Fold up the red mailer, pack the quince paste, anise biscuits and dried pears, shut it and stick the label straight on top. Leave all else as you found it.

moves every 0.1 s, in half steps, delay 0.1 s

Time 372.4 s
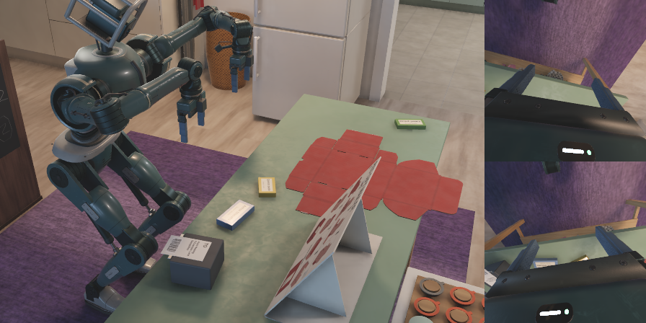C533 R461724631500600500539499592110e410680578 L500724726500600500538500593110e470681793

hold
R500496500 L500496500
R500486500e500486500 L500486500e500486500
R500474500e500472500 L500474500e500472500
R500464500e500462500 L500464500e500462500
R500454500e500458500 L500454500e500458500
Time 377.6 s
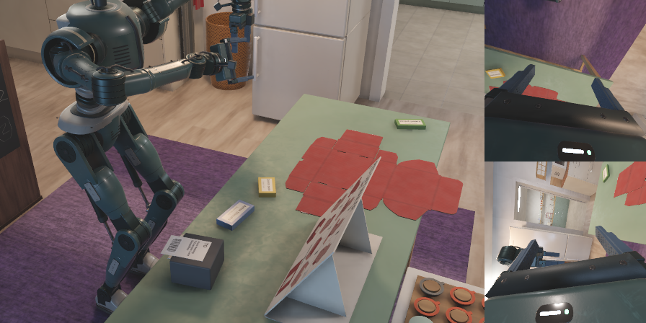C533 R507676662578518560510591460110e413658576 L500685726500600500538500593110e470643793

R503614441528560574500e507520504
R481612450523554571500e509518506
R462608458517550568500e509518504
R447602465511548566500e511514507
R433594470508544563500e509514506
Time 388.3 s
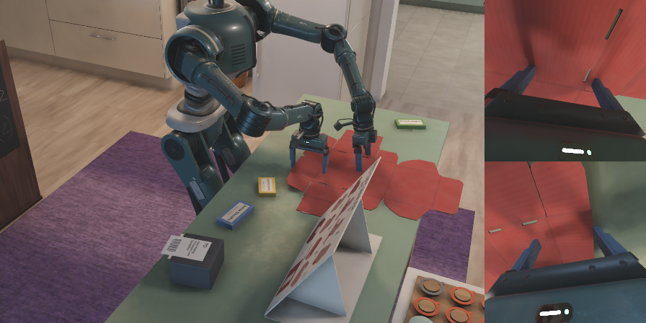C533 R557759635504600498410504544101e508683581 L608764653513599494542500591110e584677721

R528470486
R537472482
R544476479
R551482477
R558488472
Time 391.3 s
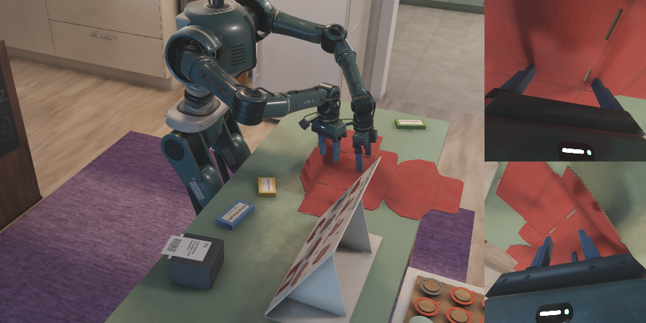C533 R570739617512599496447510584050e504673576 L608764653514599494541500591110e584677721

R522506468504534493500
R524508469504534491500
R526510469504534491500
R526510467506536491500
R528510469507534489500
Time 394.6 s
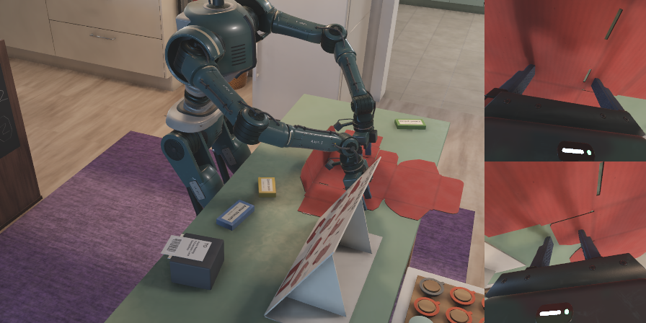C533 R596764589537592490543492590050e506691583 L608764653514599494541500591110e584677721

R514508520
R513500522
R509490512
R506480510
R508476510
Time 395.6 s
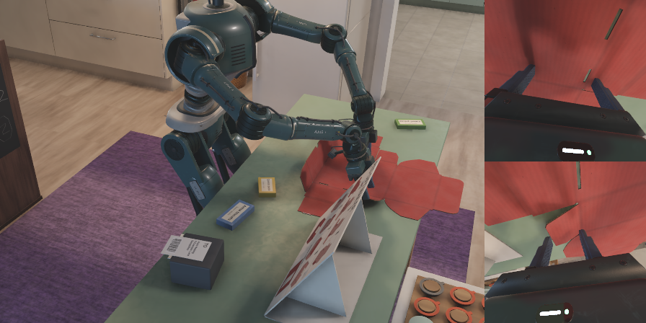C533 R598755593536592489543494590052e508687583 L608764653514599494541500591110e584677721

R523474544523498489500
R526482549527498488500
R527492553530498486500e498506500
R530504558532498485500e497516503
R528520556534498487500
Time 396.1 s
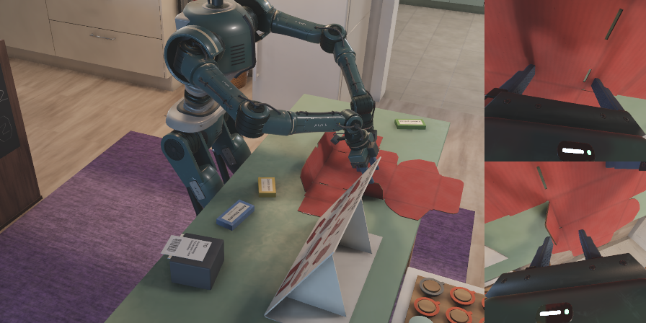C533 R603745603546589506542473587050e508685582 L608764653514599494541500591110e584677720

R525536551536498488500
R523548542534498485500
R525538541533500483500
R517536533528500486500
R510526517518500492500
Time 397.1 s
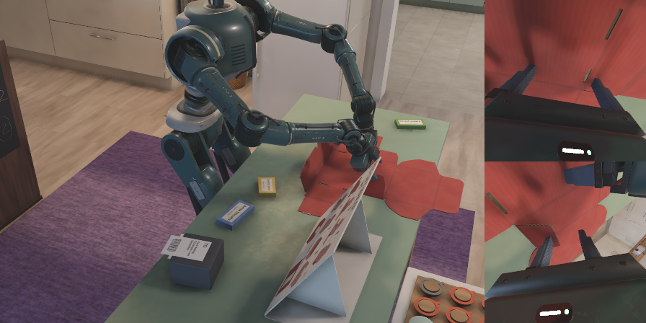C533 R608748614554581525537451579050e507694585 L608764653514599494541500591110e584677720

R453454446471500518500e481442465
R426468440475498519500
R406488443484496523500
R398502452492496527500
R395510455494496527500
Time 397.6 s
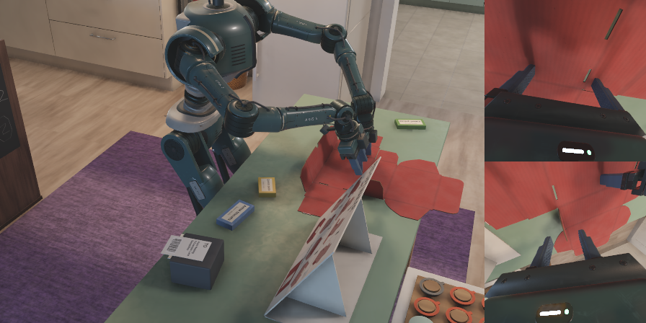C533 R589738600538592507542476588050e499681575 L608764653514599494541500591110e584677721

R395512455496496528500
R396516453496496528500e440480474
R403522451496496526500
R422538447499496520500
R444554448501498513500
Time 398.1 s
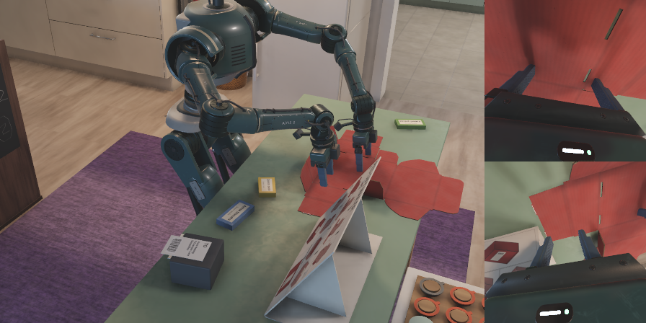C533 R561741587516599503543490590050e483676567 L608764653514599494541500591110e584677721

R470542462501500506500
R490520483499500504500
R499506494
hold
R502504499
hold
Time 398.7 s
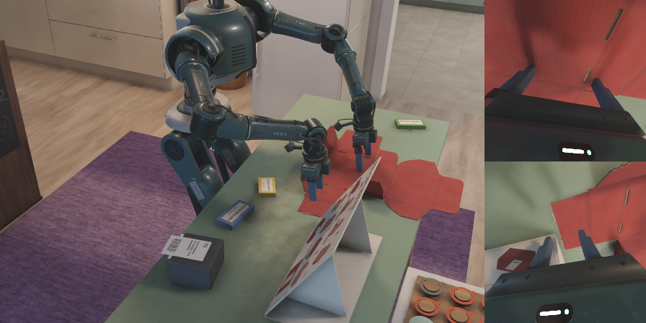C533 R555748581511599503543492590050e477678566 L608764653514599494541500591110e584677721

R504508499
R507536497
R509566496
R509574498
R509566498
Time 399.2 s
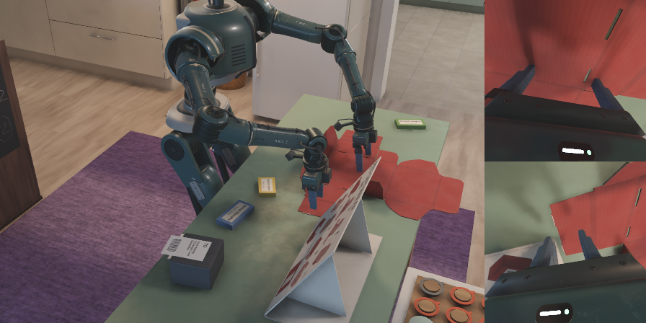C533 R556759580511599503543492590050e480683568 L608764653514599494541500591110e584677721

R505552497
R504536501
R509516512e511502505
R513512524e518498504
R515502526e510500502
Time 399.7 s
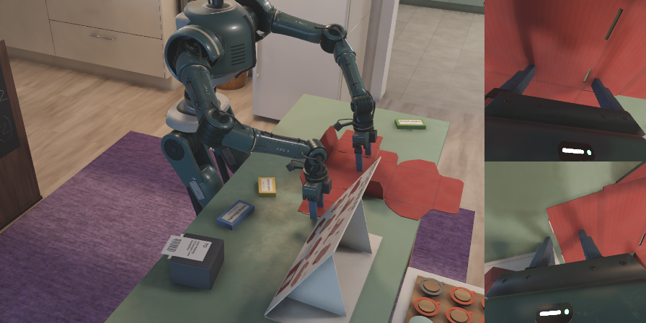C533 R556765580510599501543494590052e482685569 L608764653514599494541500591110e583677720

R511492523
R508482510
R509476512
R510474517
R513472522
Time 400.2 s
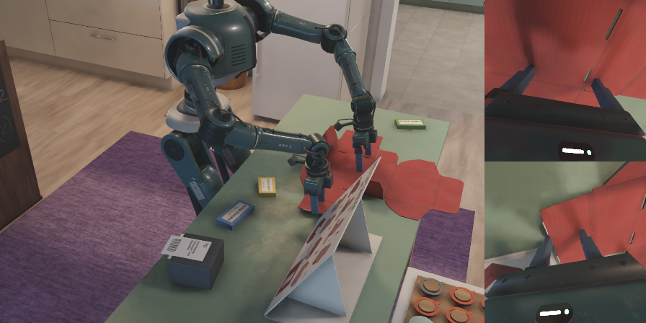C533 R558761583511599502543494590052e483684569 L608764653514599494541500591110e584677721

R516468526
R519466535504498499507
R523470542505498497500
R526474549
R530480556
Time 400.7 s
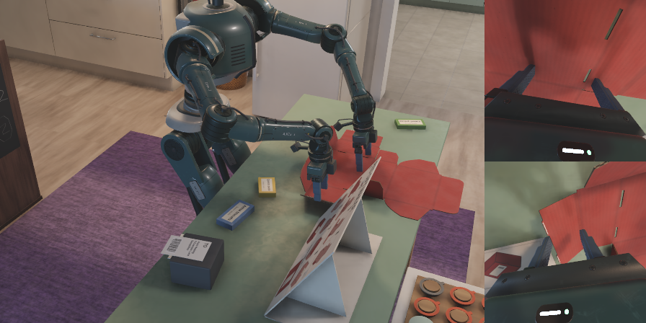C533 R560750589510600500543496590054e486680569 L608764653514599494541500591110e584677721

R531492563
R534504567
R534520567e535508516
R533538563
R528552556
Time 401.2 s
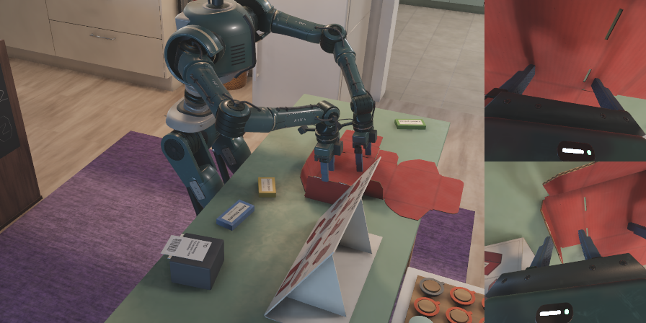C533 R567746604511599501543494590049e494679572 L608764653514599494541500591110e583677720

R523564542
R518570531
R519556531
R515552524
R509534512
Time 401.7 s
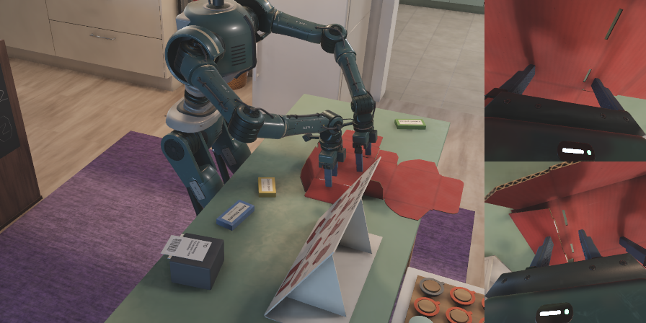C533 R573761615511599503543493590050e503688580 L608764653514599494541500591110e584677720

R504506501
R494466482
R484434461
R474432436e456458461
R467448422e445460461
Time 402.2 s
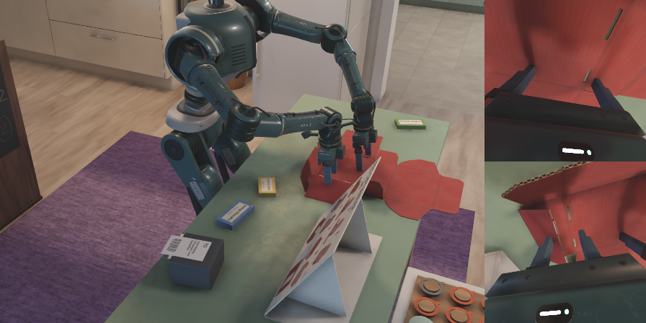C533 R570753610512599503542492590050e500685577 L608764653514599494541500591110e584677720

R467452422
R468452435500500502460
R466458471499500504460
R462468512499500506460
R458486541498500508463
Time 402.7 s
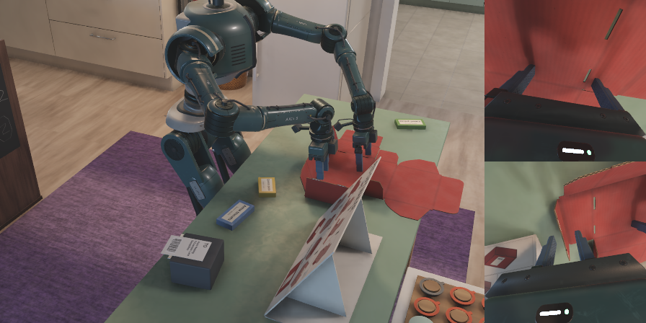C533 R560739596511599503542493590032e486677568 L608764653514599494541500591110e584677721

R452500555498500510500
R450506558498500510500
R450506558498500508500e502498500
R452506557500500508500
R458504550500500508500
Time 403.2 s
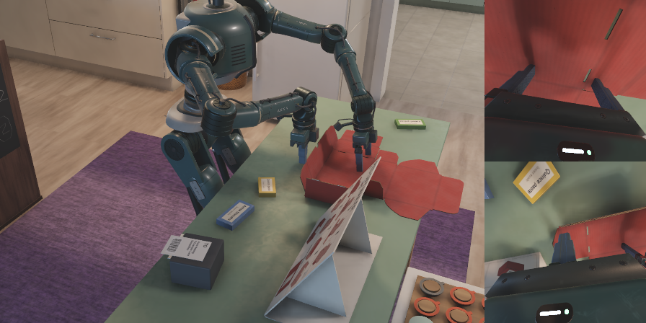C533 R546738612504600500543498590000e484676567 L608764653514599494541500591110e584677720

R474504533499500506500
R491504514499500504500
hold
hold
hold
hold
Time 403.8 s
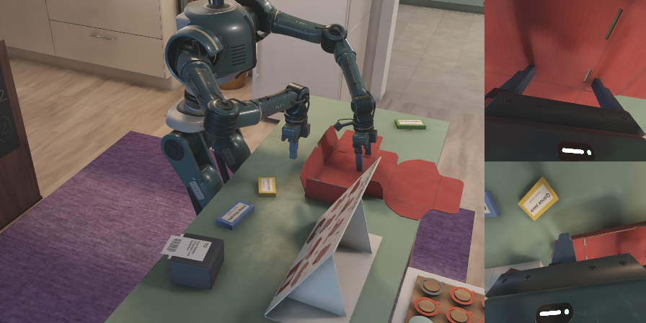C533 R541739618500600500543500590000e486677568 L608764653514599494541500591110e584677721

hold
hold
R504500499
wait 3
R502550499
R502596499
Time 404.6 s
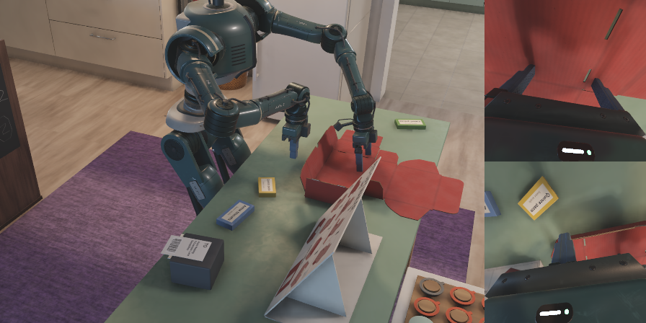C533 R541739618501600500543500590000e486677568 L608764653514599494541500591110e584677721

R500612500
R504602499e507540514
R528564484e514522511
R553522467e522504509
R564504462e527494508
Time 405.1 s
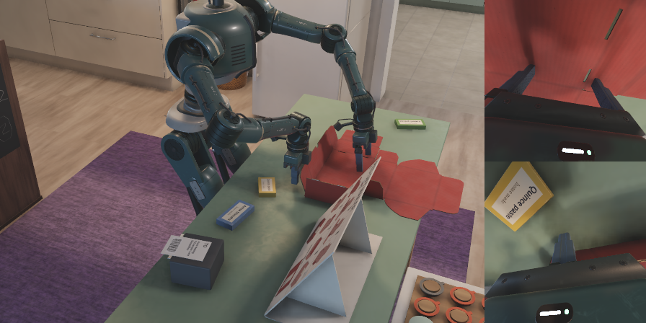C533 R544763616500600499543500590000e488687571 L608764653514599494541500591110e584677721

R566502462
R570502473
R573500488
R571500510
R567502532503500497500
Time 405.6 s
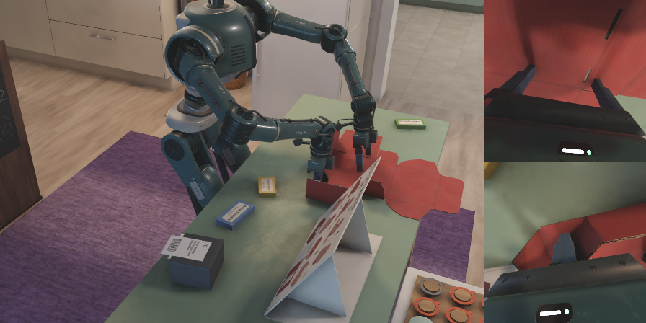C533 R562762609500600500543500590000e498687576 L608764653514599494541500591110e584677721

R552502551511500490500
R532502565519500482500
R510502574523500479500e481514494
R494502570523502479500
R494502544515502487500
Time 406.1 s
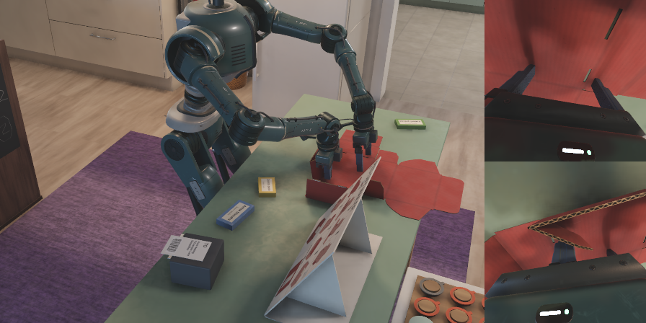C533 R571762626514598514542482589000e503690580 L608764653514599494541500591110e584677720

R498504508
R506504466491500510500
R506504431479498522500
R490494418476498523500
R471482419479498520500
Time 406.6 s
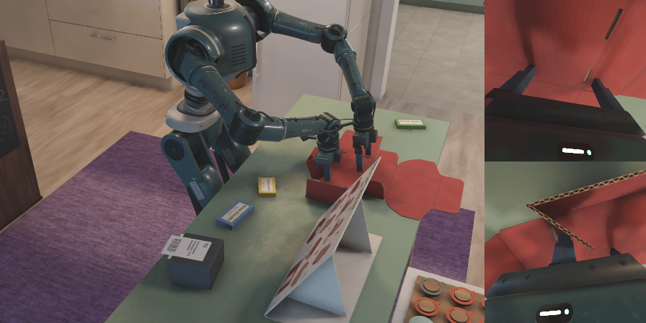C533 R570762620508599508542489590000e503690580 L608764653514599494541500591110e584677720

R470450444487500511500e485460476
R480418471495500505500e482450473
R487404485497500503500
R492408492
R499442498
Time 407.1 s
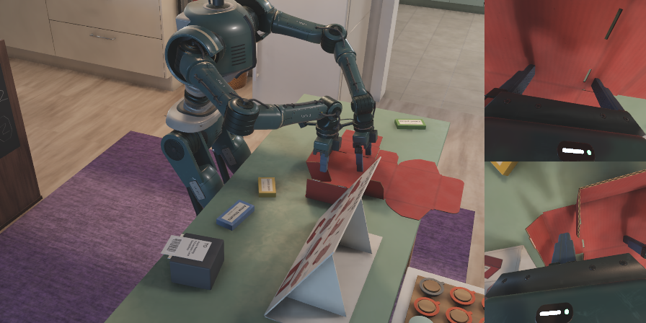C533 R564743609501600500543500590000e499679574 L608764653514599494541500591110e584677720

hold
hold
hold
hold
hold
R529502507499500498540 L495500503
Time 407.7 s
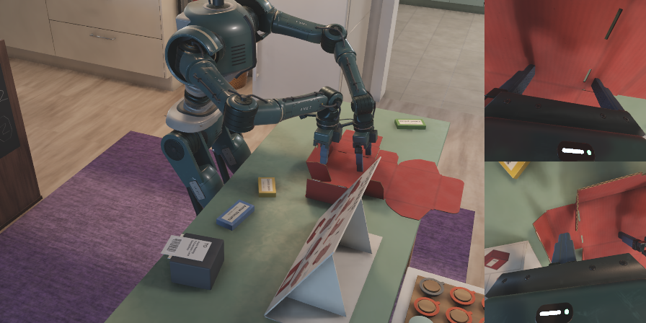C533 R563738609500600500543500590000e499676574 L608764653514599494541500591110e584677720

R554502515497500493540 L499468504500502502460
R563500519498500491540 L514442509495502497460e515454526
R559498520496500491540 L527434518494502492460e515454540
R559500520496500493540 L540454530492500490460e513468548
R560504518496500493540 L553472539488498489463e512476554
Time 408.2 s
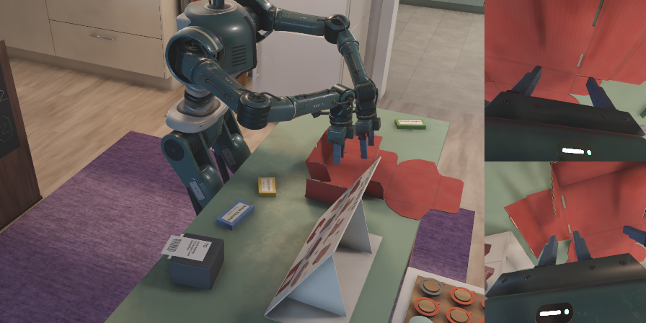C533 R578738613506600497543500590035e508677579 L611753656517598491542501591082e586670726

R556506517496500493540 L560478543487500487500
R548514515497500493540 L558480542487500487500
R538536513499500494540 L556482540489500487500
R531552509499500494540 L551484536489500487500
R519540505499500496534 L531490524
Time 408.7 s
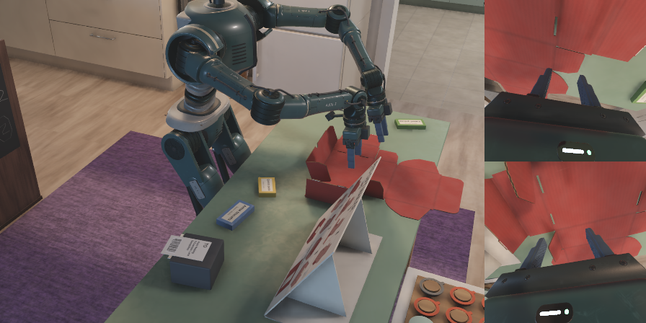C533 R591744617512599495543500590080e517678588 L627747667528594480542507590050e588665742

R508518502 L514496509497498497500
L504498501
R500502500
hold
hold
hold
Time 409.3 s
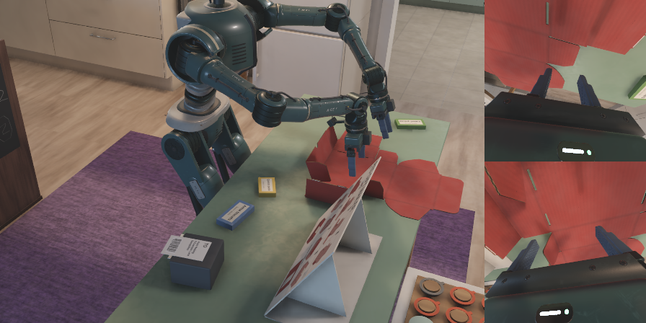C533 R593747618513599494543500590110e518681591 L630746669531592477542508590050e588665746

hold
R498500501
R495500503
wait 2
R500500500
hold
R500514500 L502514500
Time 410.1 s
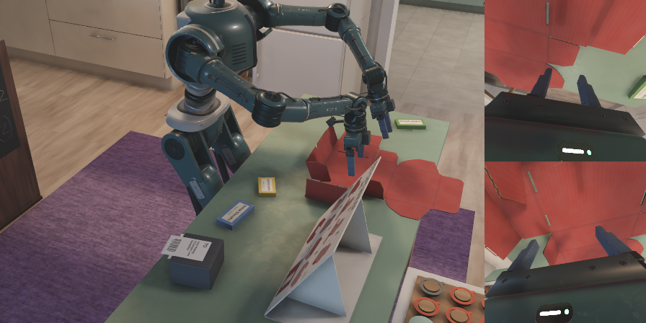C533 R592747618513599494543500590110e518681590 L630746669531592478542508590050e588665746

R500550500 L507544497
R500578500 L512568494500498500500e499538471
R502576500e506530518 L510570494e499536471
R502562500 L507558497
R500548500 L504544501
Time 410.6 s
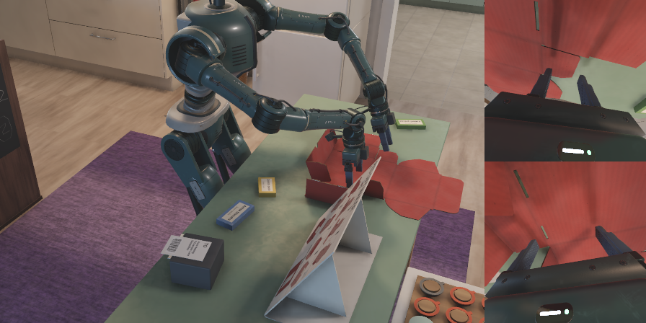C533 R592764618513599494542500591110e519689594 L632761668531592478541508591050e588674740

R498538500 L499530496
R498532500 L494510482
L491502475
L492492480500500502500
L496482489
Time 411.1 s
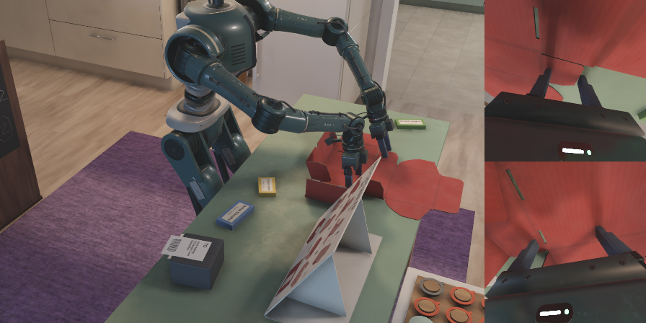C533 R592765618513599494543500590109e519689595 L631763666532592479540507591052e587676737

L496476489
L497478487
L495476485
L494474480
L492472473e502478490
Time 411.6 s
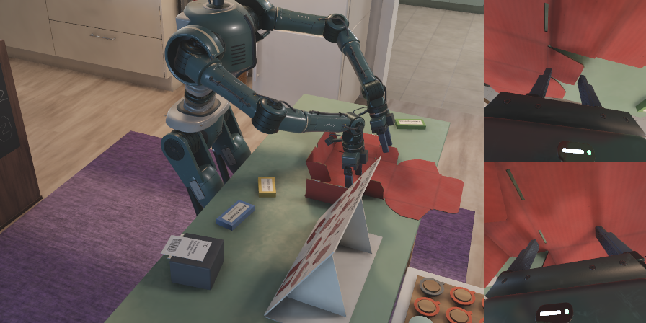C533 R592765618513599494543500590109e519689595 L631756665532592479540507591052e588672738

L489470467493500503500
L485470460486500507500
L484474455477502511500
L481482450473502512500
L479494448470502514500
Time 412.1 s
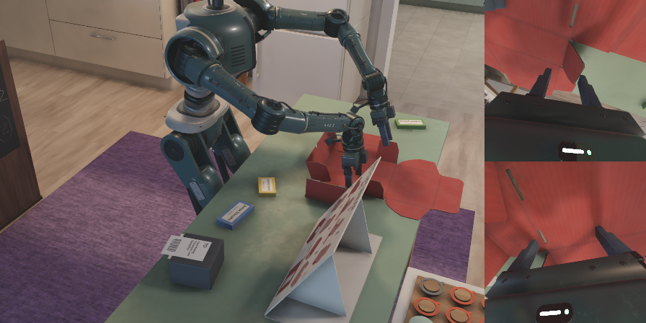C533 R592765618513599493543500590109e519690595 L628747658528591470539518590052e588669739

L478506444470502516500
L480520446467502517500
L481534450467502517500
L487546460467500517500e492552500
L487538458466500515500e488556499
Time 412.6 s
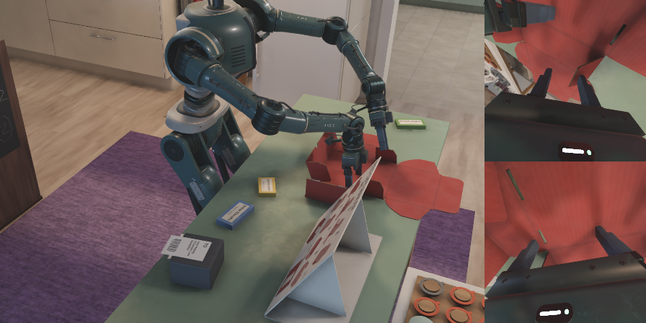C533 R592765618513599494543500590109e519690595 L621748645516582445536547581050e588676740

L491536469475500511500e485556501
L495526485488500506500
L502498499500500500500
L509468512516500493500
L516448526527500488500
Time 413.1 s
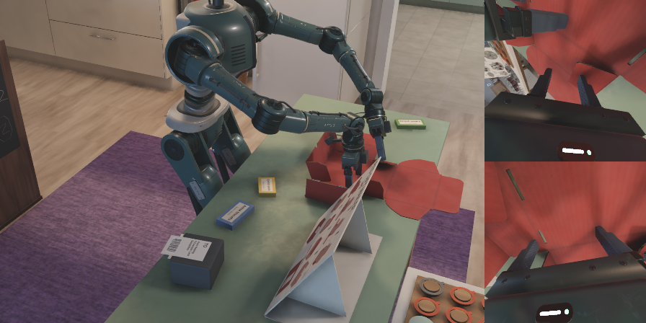C533 R592765618513599494543500590109e519690595 L620750641513577437534556576050e586682740

L521442536532500487500
L517446549532500487500
Re497512503 L510458574531500491500e505434532
L498474596530502497500e502446552
Re497510503 L488492604528504504500e499464559
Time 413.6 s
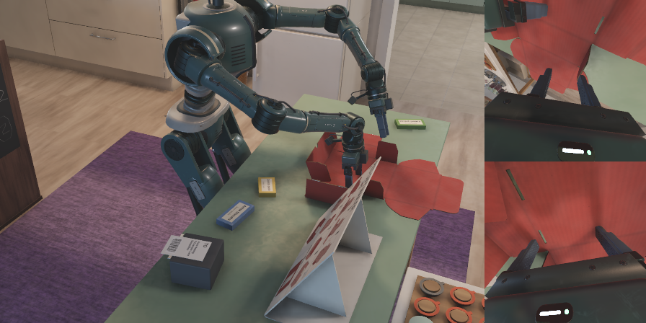C533 R592765618513599494543500590109e519690595 L622737656522588459539531587050e588667744

L481504607528504513500e494478560
L480510606527504515500e493486556
Re497516505 L480512606525504516500e487486557
L481520607523504516500
L489530600522504513500
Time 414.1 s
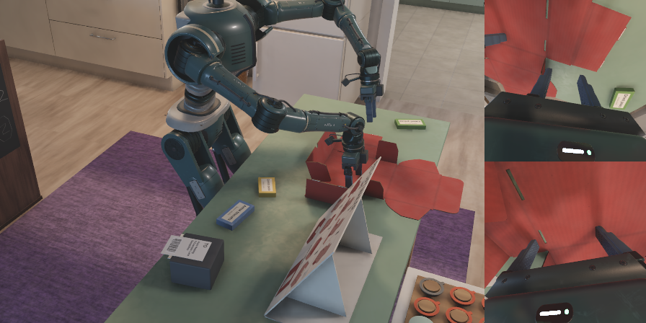C533 R592765618513599494543500590109e519689596 L616738685511597480540514591050e587660761

L502544587514502509500
L509550566509502506500
L510534537
L507514514
hold
